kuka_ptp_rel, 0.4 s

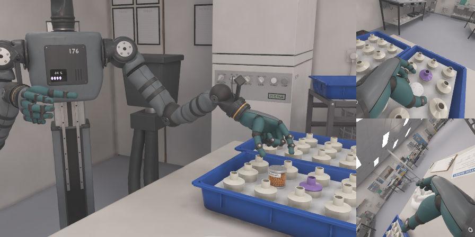R joints 0 14 -19 143 7 -48 96, 425 -19 1043, 47 88 -5, 88 -47 2, 96, tips 15 -12 123, 21 106 124, 4 106 125, -13 107 122, -28 104 102. L joints 19 32 18 90 2 -67 83, 530 504 892, 69 -5 -72, -7 -100 0, 44, tips 15 -6 124, 15 -86 125, 6 -44 67, -10 -42 58, -22 -40 53. Torso joints 687. Camera 1330 -11 1200, -93 29 -23, 30 95 -1

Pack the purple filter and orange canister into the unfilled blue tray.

R: PTP_REL {A1 0.12, A2 -0.05, A3 -0.03, A4 0.00, A5 -0.01, A6 -0.13, A7 0.01}
L: PTP_REL {A1 -5.50, A2 0.90, A3 4.19, A4 19.61, A5 2.59, A6 -15.58, A7 0.17}
L: GRIP(47.6)
L: SET_middle({middle_x 0.0, middle_y 1.5, middle_z 5.0})
L: SET_ring({ring_x 0.1, ring_y 1.8, ring_z 1.6})
L: SET_little({little_x -0.5, little_y -0.1, little_z 3.0})
